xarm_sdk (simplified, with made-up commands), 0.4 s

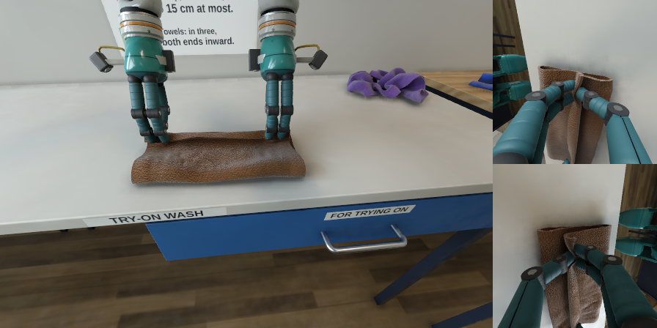R 506 -92 864, -38 2 -92, -92 1 38, 0, tips 0 -9 145, 12 5 147, -12 5 147. L 517 119 864, -37 2 -93, 93 -3 -37, 0, tips 0 10 145, 12 -6 147, -12 -7 148. Base. Head -6 40. Camera 192 -8 1052, 76 -8 -64, -10 -100 0
right.set_servo_cartesian([505.7, -92.5, 864.3, 157.6, 0.6, -91.1])
right.set_gripper_position(0)
right.move_thumb(0.0, -8.6, 145.1)
right.move_index(11.5, 4.8, 147.4)
right.move_middle(-11.5, 5.4, 146.9)
left.set_servo_cartesian([517.2, 119.0, 864.1, -158.2, -0.3, 87.9])
left.set_gripper_position(0)
left.move_thumb(0.0, 9.7, 145.4)
left.move_index(11.5, -6.2, 147.2)
left.move_middle(-11.5, -7.0, 147.9)
base.move(0.0, 0.0, 0.0)
head.move(-5.7, 40.2)

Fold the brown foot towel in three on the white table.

right.set_servo_cartesian([511.3, -93.0, 862.2, 159.9, 0.4, -91.6])
right.set_gripper_position(136)
right.move_thumb(0.0, -25.7, 145.0)
right.move_index(11.5, 22.1, 146.3)
right.move_middle(-11.5, 23.6, 146.0)
left.set_servo_cartesian([522.9, 119.5, 862.1, -160.0, -0.2, 87.9])
left.set_gripper_position(142)
left.move_thumb(0.0, 25.7, 145.3)
left.move_index(11.5, -24.3, 146.2)
left.move_middle(-11.5, -24.3, 146.9)
base.move(0.1, -0.1, 0.0)
